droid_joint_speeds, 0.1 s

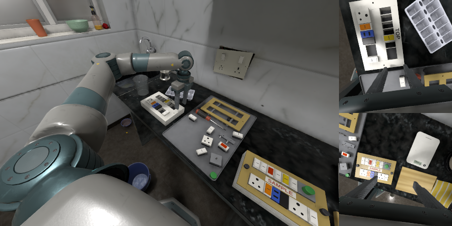R joints 107 70 -79 123 -70 109 -123, 440 -383 1090, 0 0 -100, 0 -100 0, 128. L joints 91 48 -88 104 -89 92 -46, 599 275 931, -1 0 -100, 98 -21 -1, 57. Torso joints 657. Base. Camera 123 44 1384, 59 39 -71, 55 -84 0

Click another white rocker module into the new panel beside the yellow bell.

[0.00, 0.00, 0.00, 0.00, 0.00, 0.00, 0.00, 0.00, -0.02, -0.40, 0.03, 0.09, 0.00, 0.01, 0.48, 0.55, 0.000, 0.000, 0.000, 0.00]
